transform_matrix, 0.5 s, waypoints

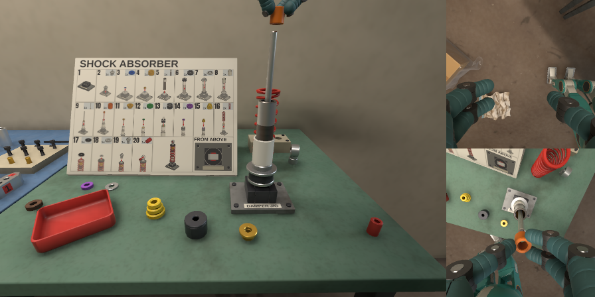R 356 -361 338, -1 -2 -100, -41 -91 3, 9, tips 0 -13 145, 12 13 146, -12 12 147. L 316 464 308, 0 0 -100, 0 -100 0, 60, tips 0 39 145, 12 -38 146, -12 -38 146. Base. Head -46 25. Camera 172 -66 275, 63 -65 -42, -72 -70 0
right matrix: 0.913 -0.408 -0.007 0.356 -0.408 -0.913 -0.025 -0.361 0.003 0.025 -1.000 0.338; gripper: 0.009; thumb: 0.000 -0.013 0.145; index: 0.012 0.013 0.146; middle: -0.012 0.012 0.147
left matrix: 1.000 -0.001 0.000 0.316 -0.001 -1.000 0.001 0.464 0.000 -0.001 -1.000 0.308; gripper: 0.060; thumb: 0.000 0.039 0.145; index: 0.012 -0.038 0.146; middle: -0.012 -0.038 0.146
base: 0.000 0.000 0.000
head: -0.798 0.431

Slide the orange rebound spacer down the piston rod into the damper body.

right matrix: 0.913 -0.407 -0.020 0.361 -0.408 -0.912 -0.037 -0.363 -0.003 0.042 -0.999 0.325; gripper: 0.000; thumb: 0.000 -0.001 0.140; index: 0.012 0.004 0.143; middle: -0.012 0.001 0.142
